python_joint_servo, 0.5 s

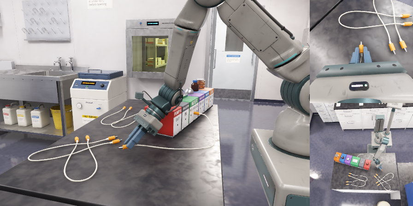R joints -9 40 -24 125 111 49 -150, 573 20 890, 54 45 -71, 65 -76 1, 12. Torso joints 544. Base. Camera 319 667 1203, 24 -94 -24, -97 -25 1
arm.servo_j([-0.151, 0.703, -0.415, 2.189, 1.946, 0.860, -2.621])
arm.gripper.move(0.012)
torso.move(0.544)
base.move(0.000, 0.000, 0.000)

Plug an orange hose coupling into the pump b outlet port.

arm.servo_j([-0.099, 0.445, -0.550, 2.372, 1.559, 0.816, -2.478])
arm.gripper.move(0.000)
